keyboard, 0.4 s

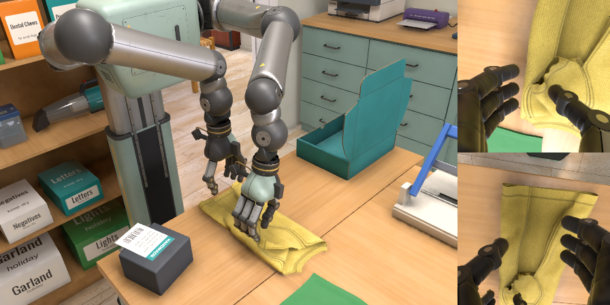R -55 614 854, 0 100 -1, 61 1 79, 60, tips 0 -39 145, 23 39 147, 0 39 147, -23 39 147. L 23 641 706, -15 98 -13, 71 20 68, 33, tips 0 26 145, 23 -25 147, 0 -25 147, -23 -25 147. Base. Camera 706, -4 52 85, 100 7 0

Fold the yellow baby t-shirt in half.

R> a8 r7 s26 q7 l1 x3 thumb 0 1 0 ring 0 -1 0 L> d13 r8 w6 e8 l2
